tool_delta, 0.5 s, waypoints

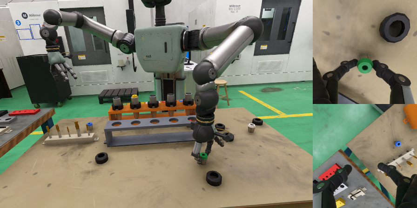R -539 182 911, 0 100 -1, 87 -1 -50, 54, tips 0 -37 144, 23 102 129, 0 35 146, -23 101 131. L 154 419 512, 1 100 0, -73 1 -69, 27, tips 0 23 145, 23 -103 129, 0 -22 147, -23 -103 129. Base. Camera 450, -2 36 93, 100 5 0

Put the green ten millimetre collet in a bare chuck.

R500500500500500500501t500500500i500500500m500501500r500502498 L498500487500500500482t500488495i500509508m500522492r500509508 B500500500
